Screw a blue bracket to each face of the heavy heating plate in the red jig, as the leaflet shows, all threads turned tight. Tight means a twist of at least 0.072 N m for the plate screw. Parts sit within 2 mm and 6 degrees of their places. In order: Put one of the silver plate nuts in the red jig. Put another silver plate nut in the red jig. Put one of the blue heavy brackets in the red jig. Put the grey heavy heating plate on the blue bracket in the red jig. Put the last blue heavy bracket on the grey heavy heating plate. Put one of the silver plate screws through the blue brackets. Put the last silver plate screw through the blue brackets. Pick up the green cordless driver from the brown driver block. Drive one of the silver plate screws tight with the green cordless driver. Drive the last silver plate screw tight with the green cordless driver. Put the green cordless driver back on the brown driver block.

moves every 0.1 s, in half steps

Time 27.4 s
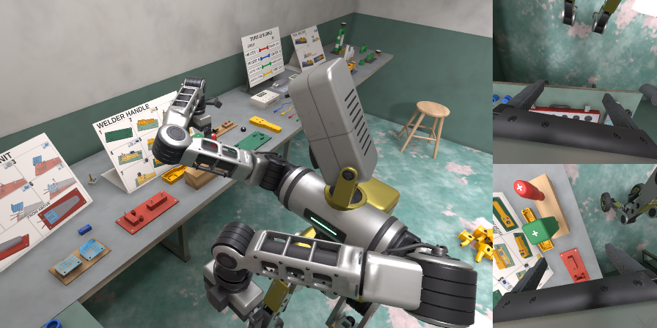C536 R465661495500600500570500429110e459615424 L501658335500600500570500429110e569593312

hold
R500494500 L500494500
R500480500e500482500 L500480500e500482500
R500464500e500464500 L500464500e500464500
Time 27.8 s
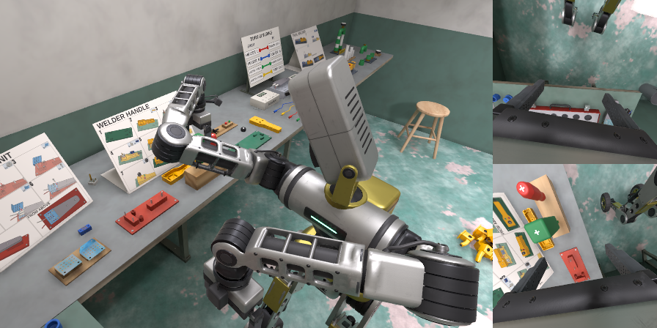C536 R465657495500600500570500428110e459613424 L501655335500600500570500429110e569592312

R500456500e500456500 L500454500e500456500
R500456500e500456500 L500456500e500458500
R500460500e500458500 L500462500e500458500
R500476500e498470501 L500476500e499468498
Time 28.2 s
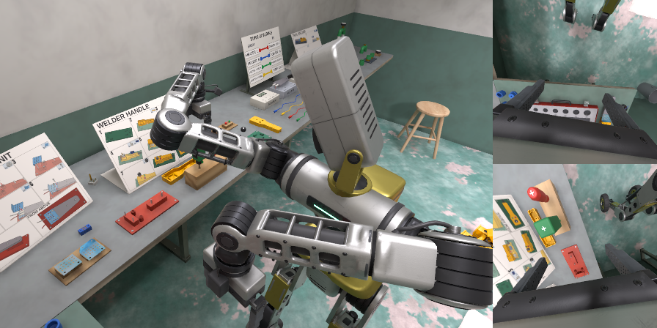C536 R465648495500600500570500429110e459604424 L501646335500600500570500429110e569582312

hold
hold
hold
hold
hold
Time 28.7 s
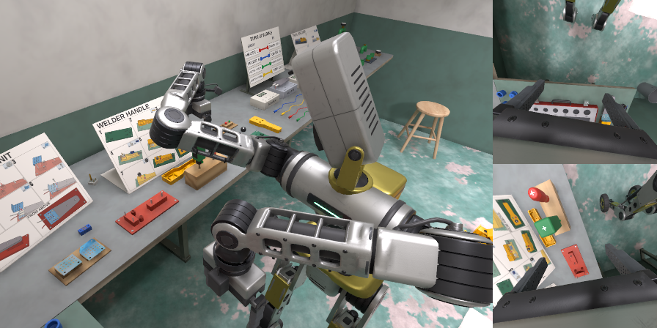C536 R466648495500600500570500429110e459602424 L501646335500600500570500429110e569581311

B500500499
B500500495
B500500488
B500500480
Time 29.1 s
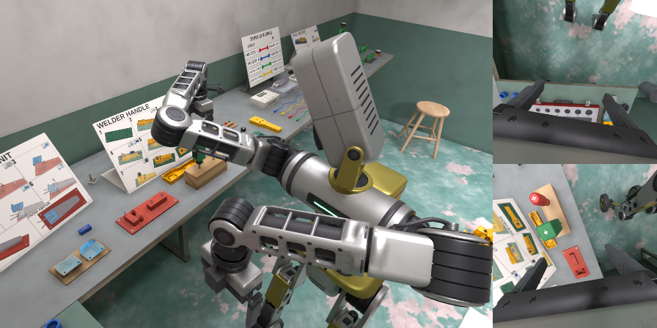C536 R468648498500600500568500427110e459602426 L500646336500600500568500427110e567581312

B500500474
R501500502 B500500468
B500500461
B500500455
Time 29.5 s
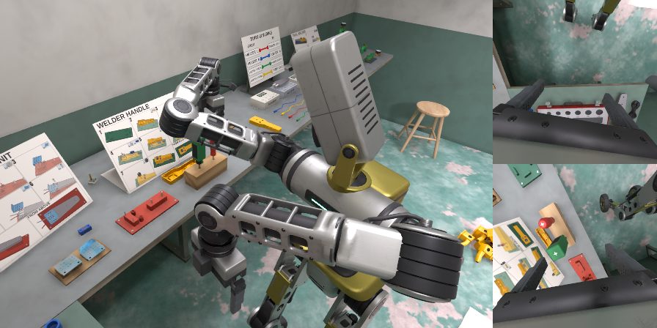C536 R478648509500600500560500420110e462602437 L493646345500600500560500420110e559581313

R501500502 L500500503 B500500449
B500500444
B500500439
B500500435
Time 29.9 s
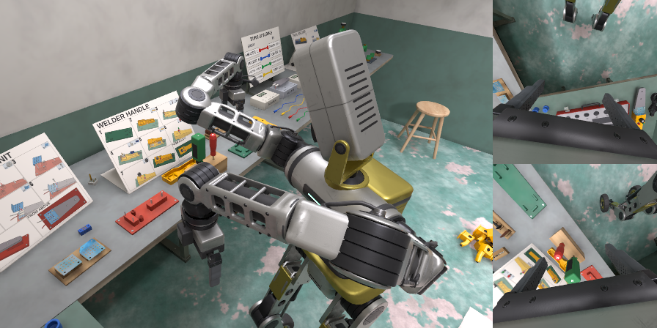C536 R498648524500600500545500411110e469602456 L484646360500600500545500411110e544581317

B500500431
B500500427
R502500501 B500500423
B500500420
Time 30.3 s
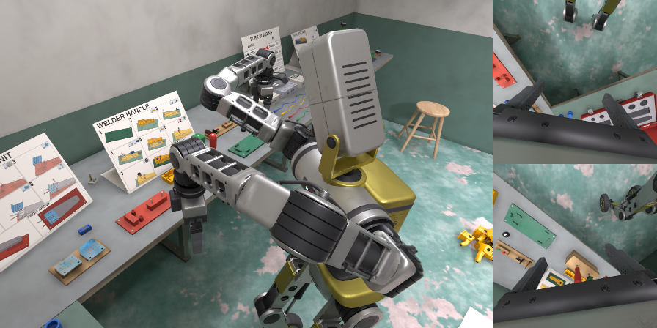C536 R528648539500600500524500403110e483602478 L477646382500600500524500403110e526581326

B500500419
L499500502 B500500417
B500500416
B500500415
